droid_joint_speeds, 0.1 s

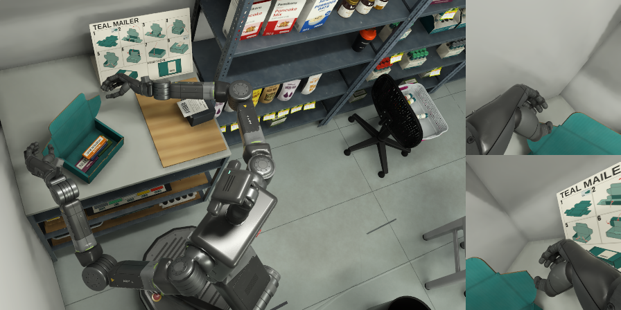R joints 85 49 -96 81 39 -13 125, 690 -206 1024, 43 80 -42, 88 -47 0, 27, tips 15 26 124, 21 68 125, 4 68 125, -12 69 122, -27 71 109. L joints 50 22 -25 90 28 -56 86, 683 134 1083, 50 -76 -42, -83 -55 0, 28, tips 15 -26 124, 21 -68 125, 4 -68 125, -12 -69 122, -28 -71 109. Torso joints 304. Base. Camera 29 537 2620, 6 -46 -88, -82 -53 22

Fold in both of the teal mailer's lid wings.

[-0.16, -0.12, 0.25, 0.04, -0.18, -0.20, 0.07, 0.71, 0.000, 0.000, 0.000, 0.000, 0.000, 0.000, 0.000, 0.000, 0.000, 0.000, 0.000, 0.000, 0.000, 0.000, 0.000, -0.19, -0.03, -0.01, -0.05, -0.09, 0.21, -0.02, 0.71, 0.000, 0.000, 0.000, 0.000, 0.000, 0.000, 0.000, 0.000, 0.000, 0.000, 0.000, 0.000, 0.000, 0.000, 0.000, 0.000, 0.000, 0.000, 0.00]
